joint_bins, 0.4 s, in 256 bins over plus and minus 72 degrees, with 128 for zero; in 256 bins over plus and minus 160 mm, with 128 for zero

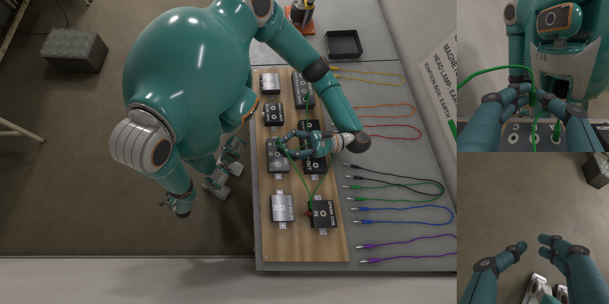R joints 22 -1 125 24 90 41 20, -128 -315 360, -67 7 -74, -38 82 43, 17, tips 0 -18 145, 12 16 146, -12 16 146. L joints 56 28 -43 79 135 -104 -1, 299 10 921, -86 -51 -3, -51 86 -4, 5, tips 0 11 145, 12 -10 146, -12 -12 146. Torso joints 452. Base. Camera 314 -301 1580, -22 29 -93, 87 50 -5

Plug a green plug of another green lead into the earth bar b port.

128 128 128 128 128 128 128 34 128 128 128 128 128 128 128 128 128 127 128 127 125 126 126 124 0 128 128 128 128 128 128 128 128 128 128 128 128 128
